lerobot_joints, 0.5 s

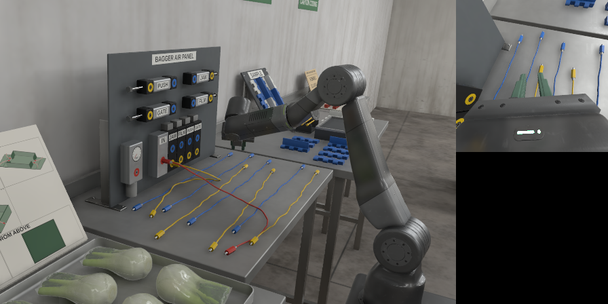R joints 9 36 75 -49 54 84, 653 -279 100, 25 -66 -71, -93 -36 0, 24. Torso joints 295. Base. Camera 52 1123 538, 40 -87 -29, -90 -43 6
{"j1.pos": 9.3, "j2.pos": 36.5, "j3.pos": 74.6, "j4.pos": -48.5, "j5.pos": 54.2, "j6.pos": 84.3, "grip.pos": 22, "t1.pos": 295.0, "forward.pos": 0.0, "left.pos": 0.0, "turn_left.pos": 0.0}

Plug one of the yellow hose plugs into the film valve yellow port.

{"j1.pos": 13.2, "j2.pos": 45.2, "j3.pos": 68.6, "j4.pos": -50.3, "j5.pos": 61.6, "j6.pos": 96.0, "grip.pos": 22, "t1.pos": 295.0, "forward.pos": 0.1, "left.pos": 0.0, "turn_left.pos": 0.0}
